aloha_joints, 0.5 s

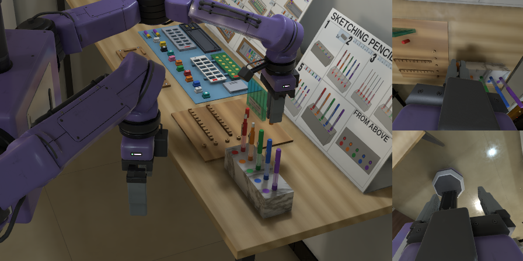R joints 155 59 55 130 -16 -110 96, 341 -202 246, 0 0 -100, 0 -100 0, 94. L joints 102 37 79 72 -45 -108 85, 610 234 122, 0 0 -100, 29 -96 0, 10. Torso joints 650. Base. Camera 442 -1065 953, -1 83 -56, 100 2 2
[1.779, 0.640, 1.373, 1.251, -0.792, -1.888, 1.490, 0.10, 2.708, 1.032, 0.967, 2.261, -0.284, -1.928, 1.683, 1.00, 0.650, 0.000, 0.000, 0.000]

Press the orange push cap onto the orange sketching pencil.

[1.941, 0.567, 1.366, 1.402, -0.606, -1.992, 1.761, 0.00, 2.707, 1.032, 0.967, 2.262, -0.286, -1.926, 1.683, 1.00, 0.650, 0.000, 0.000, 0.000]
